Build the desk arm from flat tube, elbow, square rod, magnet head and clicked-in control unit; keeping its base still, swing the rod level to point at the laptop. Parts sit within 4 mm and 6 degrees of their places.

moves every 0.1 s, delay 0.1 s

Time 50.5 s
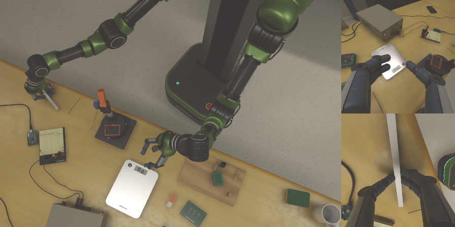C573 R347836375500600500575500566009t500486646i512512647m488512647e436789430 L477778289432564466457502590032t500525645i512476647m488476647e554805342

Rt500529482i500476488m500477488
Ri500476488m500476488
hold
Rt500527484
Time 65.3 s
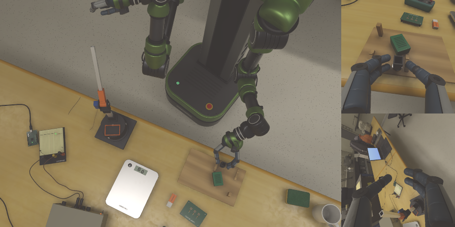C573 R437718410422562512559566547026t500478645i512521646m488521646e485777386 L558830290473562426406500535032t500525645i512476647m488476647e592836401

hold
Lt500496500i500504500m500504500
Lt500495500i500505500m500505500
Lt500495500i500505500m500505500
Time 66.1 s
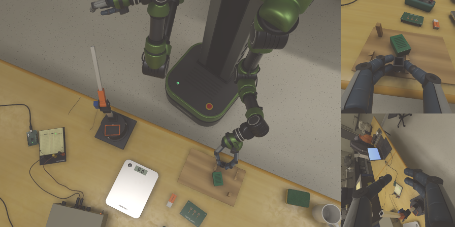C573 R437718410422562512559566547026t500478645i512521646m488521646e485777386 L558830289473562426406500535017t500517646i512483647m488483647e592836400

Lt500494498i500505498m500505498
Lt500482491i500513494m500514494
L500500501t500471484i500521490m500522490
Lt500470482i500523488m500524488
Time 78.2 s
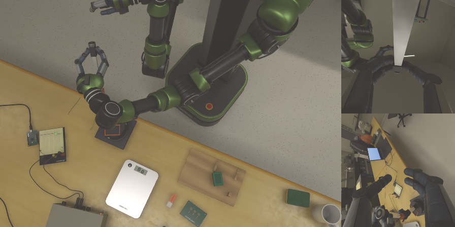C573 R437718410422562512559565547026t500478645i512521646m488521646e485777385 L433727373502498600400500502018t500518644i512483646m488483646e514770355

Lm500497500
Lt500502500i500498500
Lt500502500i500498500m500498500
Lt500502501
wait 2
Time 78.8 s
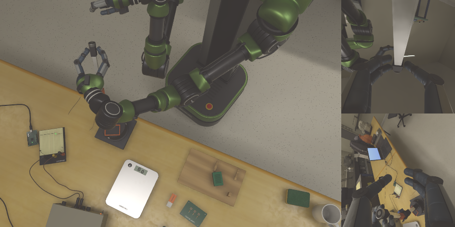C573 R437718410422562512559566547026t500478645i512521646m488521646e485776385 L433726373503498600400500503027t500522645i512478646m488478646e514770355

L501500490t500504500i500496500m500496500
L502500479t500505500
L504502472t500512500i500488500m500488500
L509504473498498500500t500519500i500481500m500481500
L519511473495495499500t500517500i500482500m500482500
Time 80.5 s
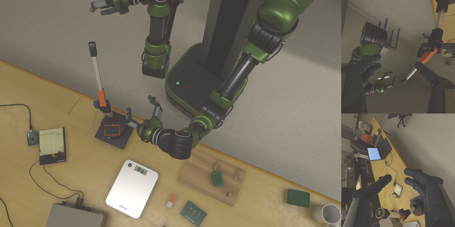C573 R437718410422562512559566547026t500478645i512521646m488521646e485776385 L476756329462544582412511454072t500545646i512456647m488456646e547796337

L542529470487484490500
L541528471488484490500
L540528472489484489500
L540528472489484489500
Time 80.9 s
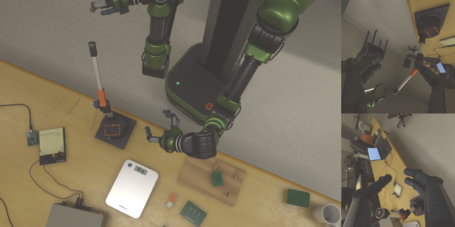C573 R437718410422562512559566547026t500478645i512521646m488521646e485777385 L489766319454558567423512437072t500545646i512456647m488456646e554800337

L540529472489483489500
L540529472490483489500
L540529472491483489500
L540529473491483488500
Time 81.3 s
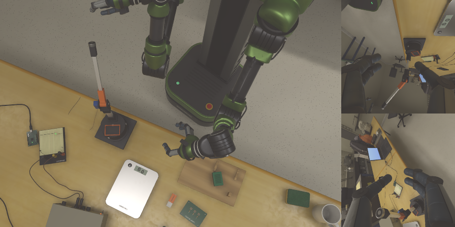C573 R437718410422562512559566547026t500478645i512521646m488521646e485777386 L503777308450572548440511421072t500545646i512456647m488456646e562806338

L540530474491483488500
L541530474492482488500
L541531474493482488500
L542531474493482489500
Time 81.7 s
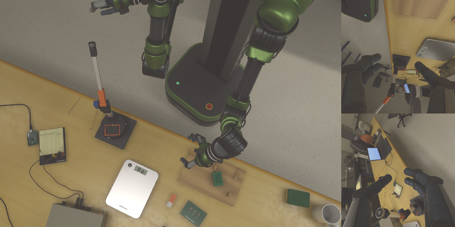C573 R437718410422562512559566547026t500478645i512521646m488521646e485777386 L518788297453583529461510409072t500545646i512456647m488456646e569812341

L542531474493483489500
L543532474494483489500
L543532474495483489500
L543533475495483489500
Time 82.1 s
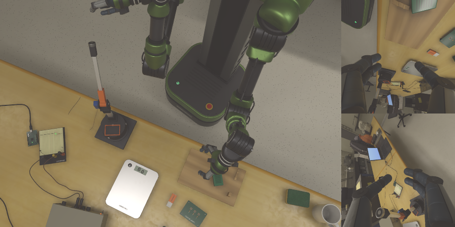C573 R437718410422562512559566547026t500478645i512521646m488521646e485777386 L536801285461591511486506401072t500545646i512456647m488456646e576818348

L543533476495484490500
L540531478496485491500
L534527482497488492500
L521523488498492495500
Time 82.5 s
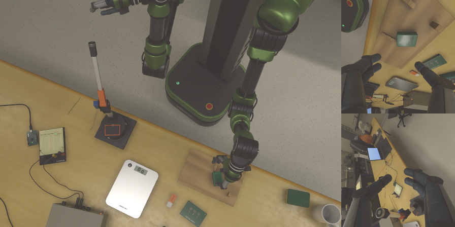C573 R437718410422562512559566547026t500478645i512521646m488521646e485777386 L550812277469595501504502400072t500545646i512456647m488456646e580821351

L509518494499496497500
L502511499
hold
hold
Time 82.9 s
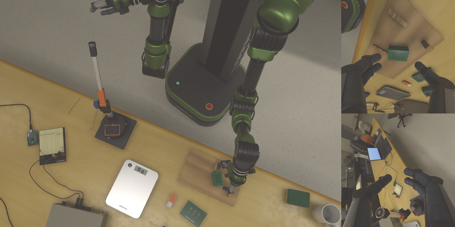C573 R437718410422562512559566547026t500478645i512521646m488521646e485777386 L555819273474597498511500401072t500545646i512456647m488456646e582823355

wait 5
L499499501
L498499501
hold
hold
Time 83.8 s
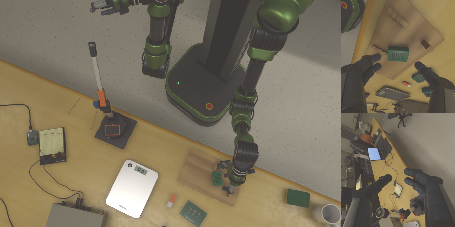C573 R437718410422562512559566547026t500478645i512521646m488521646e485777386 L555820273474597497511500401072t500545646i512456647m488456646e581823355

hold
L498507501
L495516501t500494500i500504500m500504500
L493523501t500498500i500502500m500501500
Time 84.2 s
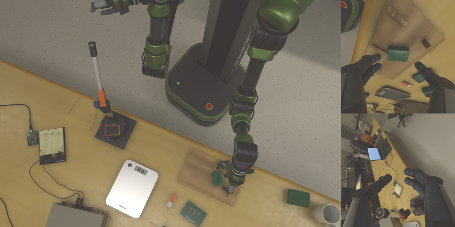C573 R437718410422562512559566547026t500478645i512521646m488521646e485777386 L554821273474597497511500401072t500545646i512456647m488456646e581824355

L493524501t500493499i500506500m500506500
L494521501t500501500i500499500m500499500
L495518501t500502500i500499500m500499500
L497510501
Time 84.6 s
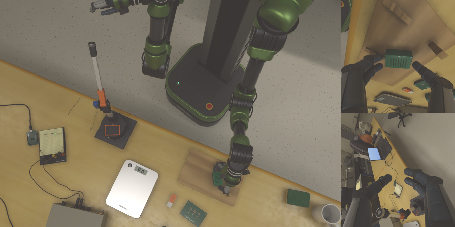C573 R437718410422562512559566547026t500478645i512521646m488521646e485777386 L552830273474597498511500401065t500541645i512459647m488459646e582826360

hold
hold
L500499501
Lt500495500i500505500m500505500
hold
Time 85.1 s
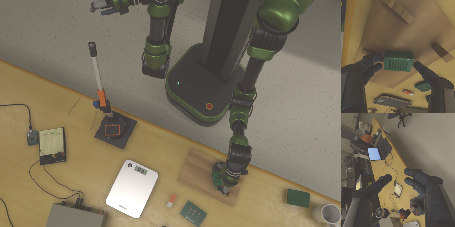C573 R437718410422562512559566547026t500478645i512521646m488521646e485777386 L552832273474597497511500401068t500543645i512458647m488458646e582827361

Lt500495500i500505500m500505500
Lt500495500i500505500m500505500
Lt500495500i500505500m500505500
Lt500495499
Lt500482496i500513498m500513498
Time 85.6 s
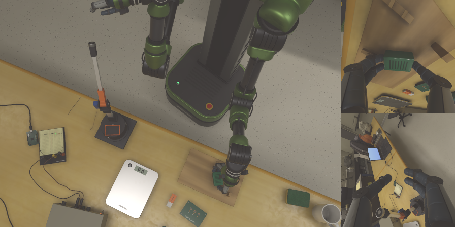C573 R437718410422562512559566547026t500478645i512521646m488521646e485777386 L552832273474597497511500401057t500537646i512464647m488464647e582827361

Lt500470491i500523495m500523495
Lt500467488i500527493m500527493
Lt500467488i500529492m500529492
Lt500468489
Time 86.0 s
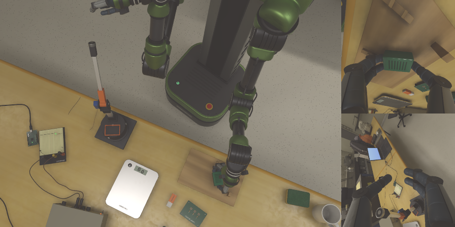C573 R437718410422562512559566547026t500478645i512521646m488521646e485777386 L552832273474597497511500401054t500534644i512464647m488464647e582827361

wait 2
L500491501
L500483501
L500474501
L500471501
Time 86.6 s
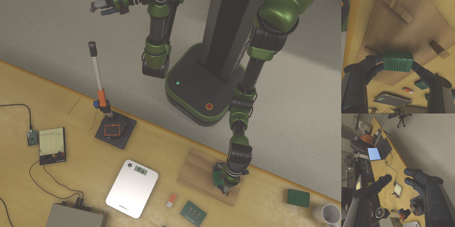C573 R437718410422562512559566547026t500478645i512521646m488521646e485777386 L552829273474597497511500401054t500534644i512464647m488464647e581826360

L500473501
L500479501
hold
L500494501
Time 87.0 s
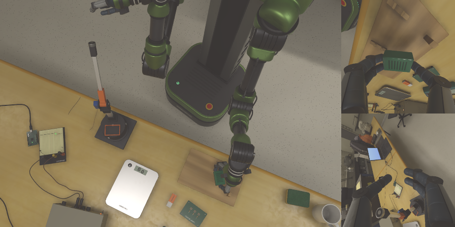C573 R437718410422562512559566547026t500478645i512521646m488521646e485777386 L552820273474597497511500401054t500534644i512464647m488464647e580823354

hold
hold
hold
L497497502500498502500
L494496502501496505500
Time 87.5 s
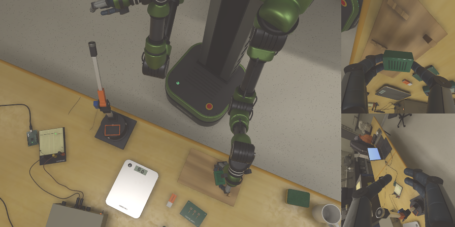C573 R437718410422562512559566547026t500478645i512521646m488521646e485777386 L551819273474596497511500401054t500534644i512464647m488464647e580823354

L488494503502493509500
L484492504503490513500
L477490506505487517500
L473489507507484521500
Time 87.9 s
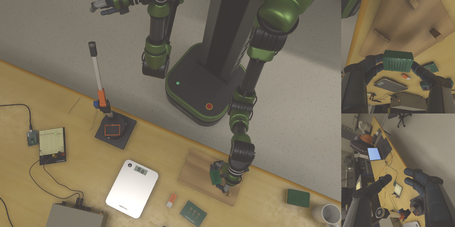C573 R437718410422562512559566547026t500478645i512521646m488521646e485777386 L546817274460592497522506403054t500534644i512464647m488464647e580823354

L472489507508483523500
L473489507509482524500
L473490508510481524500
L473491509511481523500
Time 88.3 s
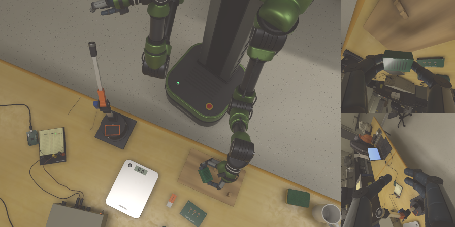C573 R437718410422562512559566547026t500478645i512521646m488521646e485777386 L536814276439579495537523410053t500534644i512464647m488464647e580824355

L473492509512481522500
L474493509512481522500
L474493509512481522500
L475494510513481522500
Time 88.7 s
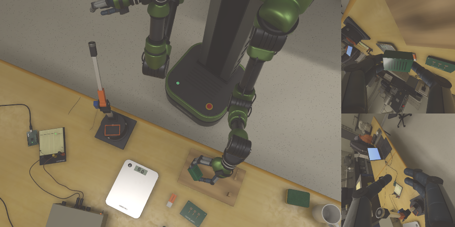C573 R437718410422562512559566547026t500478645i512521646m488521646e485777386 L526811278421560488547547426053t500534644i512464647m488464647e580825359

L474493510514480521500
L474495510515480520500
L475494510515480520500
L475495511515481519500
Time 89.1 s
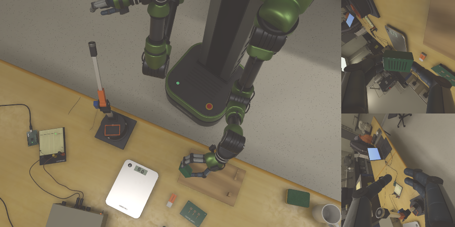C573 R437718410422562512559566547026t500478645i512521646m488521646e485777386 L515808282412539474547574452053t500534644i512464647m488464647e579829366

L476495511516480519500
L475495511517480518500
L475495511517480518500
L475495511517481517500
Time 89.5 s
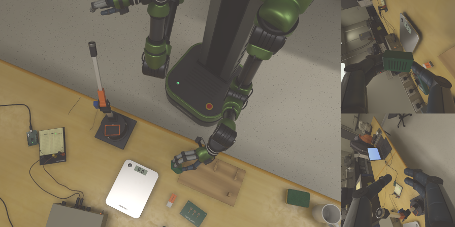C573 R437718410422562512559566547026t500478645i512521646m488521646e485777386 L507806284412527461538589476053t500534644i512464647m488464647e578830371

L476495511518481516500
L476495511519480516500
L476495511519480515500
L476495511519480515500
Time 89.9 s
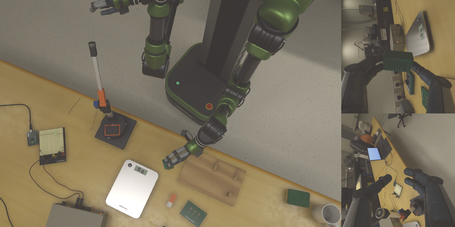C573 R437718410422562512559566547026t500478645i512521646m488521646e485777386 L498805288419521445521598506053t500534644i512464647m488464647e576831374

L476495511520480514500
L476495511521480513500
L476495512521480512500
L476496512521480512500
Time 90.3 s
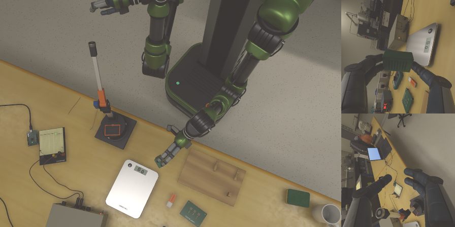C573 R437718410422562512559566547026t500478645i512521646m488521646e485777386 L490804291432524431500594533053t500534644i512464647m488464647e571830374

L476495512521480511500
L476495512522480511500
L476495512522480510500
L477496512522480509500
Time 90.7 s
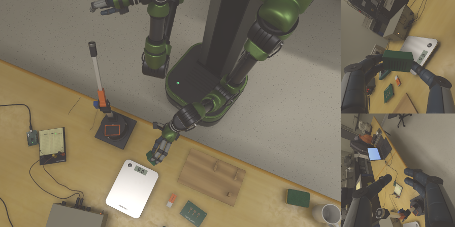C573 R437718410422562512559566547026t500478645i512521646m488521646e485777386 L480802295448537423473579556053t500534644i512464647m488464647e561826372

L477496512523480508500t500469490
L477496513523480508500
L476496513523480507500
L477496513523480507500
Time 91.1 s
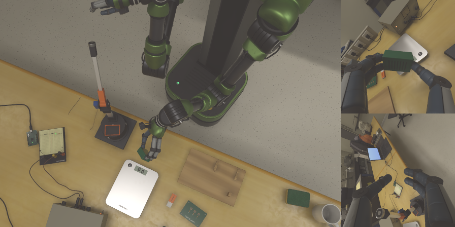C573 R437718410422562512559566547026t500478645i512521646m488521646e485777386 L472802299464555425451557565053t500534644i512464647m488464647e550820369

L477496513524480506500
L477496513524480505500
L477497513524480504500
L476497514524480503500
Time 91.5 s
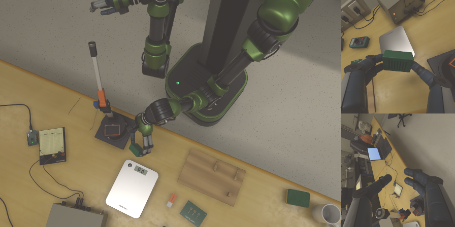C573 R437718410422562512559566547026t500478645i512521646m488521646e485777386 L463801304477574437431534564053t500534644i512464647m488464647e540812365

L476497514524480503500
L476497514524480502500
L477498514524480502500
L477499515525480501500
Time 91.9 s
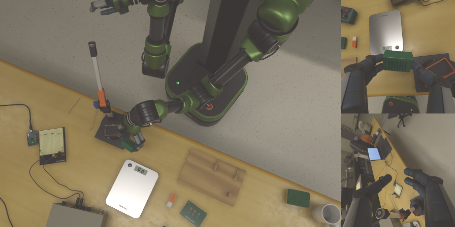C573 R437718410422562512559566547026t500478645i512521646m488521646e485777386 L456801309488588454417516553053t500534644i512464647m488464647e534805362

L477500516525480500500
L476500516525480500500
L476500517524480499500
L476501517524480498500
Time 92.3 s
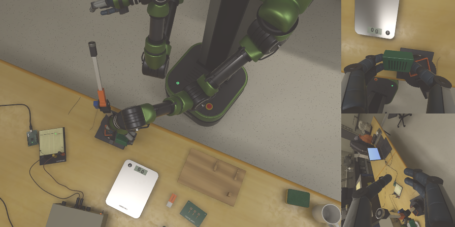C573 R437718410422562512559566547026t500478645i512521646m488521646e485777385 L446802316498599486405502530054t500534644i512464647m488464647e525793358

L476502518524481497500
L476503519524481497500
L479504518521483497500
L483505516518486497500
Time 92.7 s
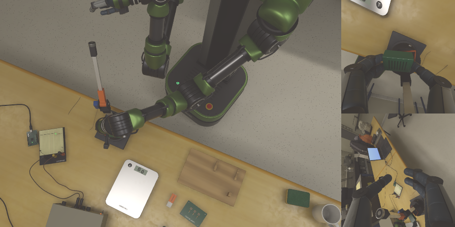C573 R437718410422562512559566547026t500478645i512521646m488521646e485777385 L438803322502599513400501510053t500534644i512464647m488464647e521785356

L490510510511491498500
L495513505
L500511502502498500500
L501505501
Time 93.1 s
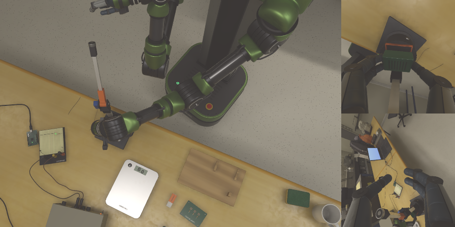C573 R437718410422562512559566547026t500478645i512521646m488521646e485777385 L434807325502597526400503499053t500534644i512464647m488464647e519781355

hold
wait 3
L502499500
hold
hold
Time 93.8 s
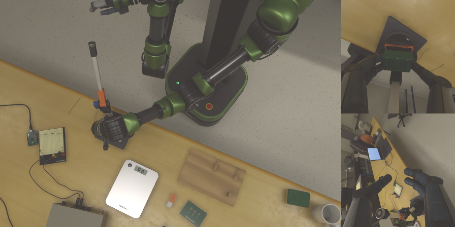C573 R437718410422562512559566547026t500478645i512521646m488521646e485776385 L434808325502596526400503499053t500534644i512464647m488464647e520782355

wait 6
L501502499499500500500
L501505499
L501505499
L501504500t500469491i500530491m500530491
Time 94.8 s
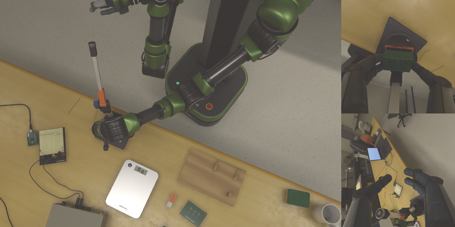C573 R437718410422562512559566547026t500478645i512521646m488521646e485777385 L434809325502597526400503499053t500534644i512464647m488464647e520782355

L501503501
L501503502
L500502502
L500502502
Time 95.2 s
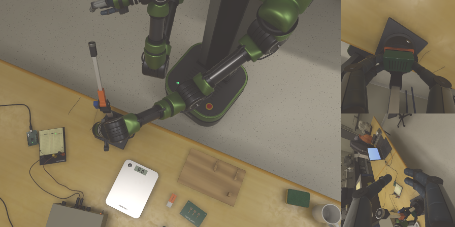C573 R437718410422562512559566547026t500478645i512521646m488521646e485777385 L434810325502597526400503499054t500535645i512465646m488465646e520783355

L501503501
L501503500
hold
hold
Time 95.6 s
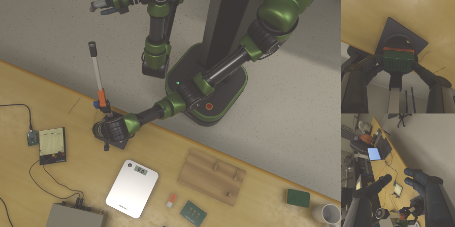C573 R437718410422562512559566547026t500478645i512521646m488521646e485777385 L434812325502597526400503499054t500535645i512465646m488465646e520783355

hold
L501501500
L501503500
L501505500
L501507500
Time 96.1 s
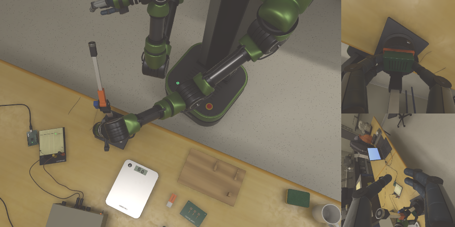C573 R437718410422562512559566547026t500478645i512521646m488521646e485777385 L434812325502597526400503499053t500535645i512465646m488465646e520784355

L501509500
L501511500
L501513500
R500500500500500499500 L501514500t500466488i500527493m500527493
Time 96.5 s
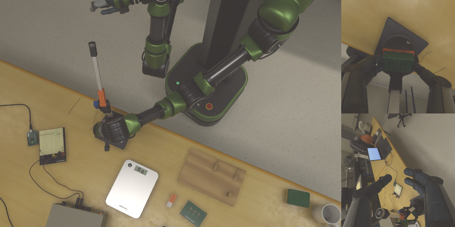C573 R437718411422562512559566547026t500478645i512521646m488521646e485777386 L434813325502597526400502499053t500535645i512465646m488465646e521784355

L500514500
R499500499
hold
hold
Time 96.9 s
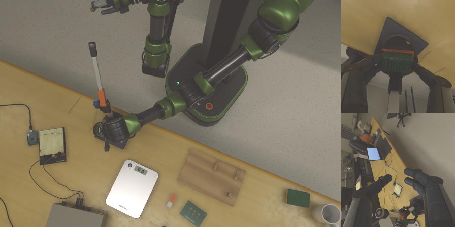C573 R438718411423562512560565547026t500478645i512521646m488521646e484776386 L434813325501597526400502499053t500533644i512463646m488463646e520784355

L502513500
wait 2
L502508500
L502503500
L502499500
L502495500
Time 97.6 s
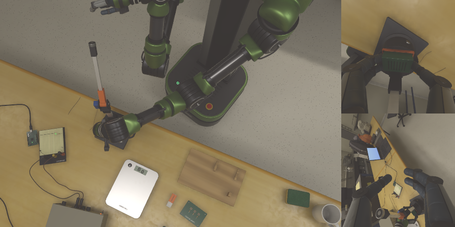C573 R437718410423562512560565547026t500478645i512521646m488521646e484776386 L434813325502597526400503499053t500533644i512463646m488463646e520784355

L502495500
L502495500
hold
hold
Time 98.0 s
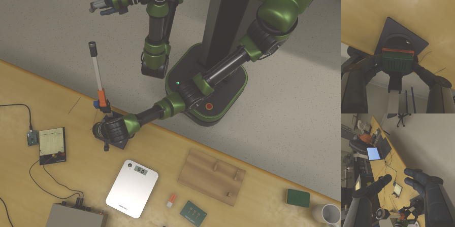C573 R437718410423562512560565547026t500478645i512521646m488521646e485776385 L434812325502597526400503499053t500534644i512463646m488463646e520784355

hold
Lt500483496i500515498m500515498
Lt500499500i500500501m500500501
Lt500501500i500499500m500499500
Lt500502500i500498500m500498500
Lt500503499i500497499m500497499
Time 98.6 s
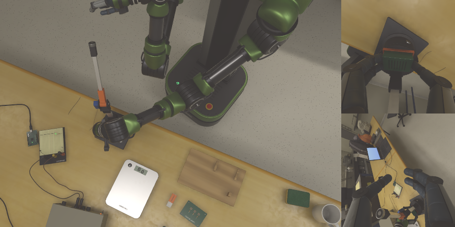C573 R437718410423562512560565547026t500478645i512521646m488521646e485776385 L434812325502597526400503499058t500536644i512461647m488461647e520784355

Lt500506500i500495500m500495500
Lt500507501i500497500m500497500
Lt500504501
hold
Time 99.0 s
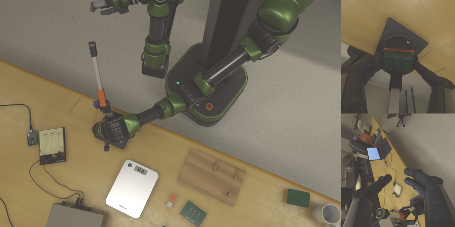C573 R437718410423562512560565547026t500478645i512521646m488521646e485776385 L434811325502597526400503499068t500543645i512458647m488458647e520783355

hold
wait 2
R506502492502499504500 L501491498t500504500i500497500m500497500
R511505482504497507500 L501481496
R518506470507495512500 L502473492500499501500i500497500m500497500
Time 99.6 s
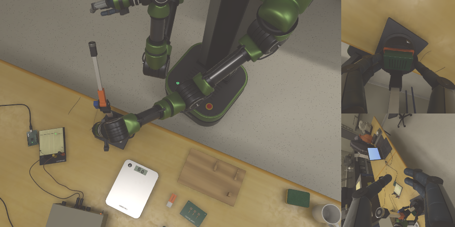C573 R438719407420559512557566549026t500478645i512521646m488521646e489780386 L434809324502597526400503499073t500546645i512456647m488456647e520782355

R521504463509493515500 L504471489499498502500
R522505459510492518500 L512474482497496503500
R519508458510492519500 L520479475496495505500
R515513459511492519500 L529487467494493507500
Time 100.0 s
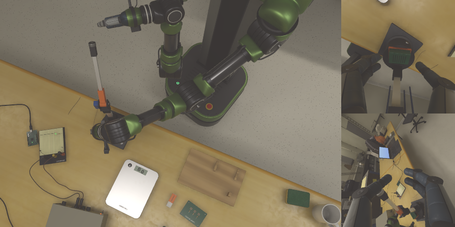C573 R444720395411543511541569560026t500478645i512521646m488521646e500791391 L436800319499597524400500495076t500547645i512454647m488454647e520780352

R512517460511492519500 L535494463493491509500
R510522461511491519500 L535499463493491508500
R509525462510491518500 L531500466494492507500
R507527463510492518500 L523500474496495505500
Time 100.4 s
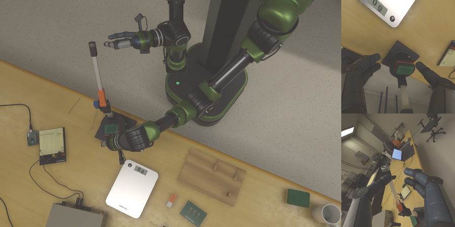C573 R449727378402517505515566574026t500478645i512521646m488521646e507813409 L449798304486598514402488484076t500547645i512454647m488454647e530790348

R503527465509493516500 L515500482497497504500
R497521474507495512500 L508500490
R491513485
R492505495501498503500
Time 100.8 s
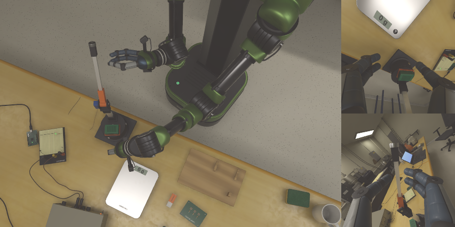C573 R449735368400502499500560580026t500478645i512521646m488521646e506821420 L453799299482598511403484482076t500547645i512454647m488454647e534793346

hold
hold
hold
hold
hold
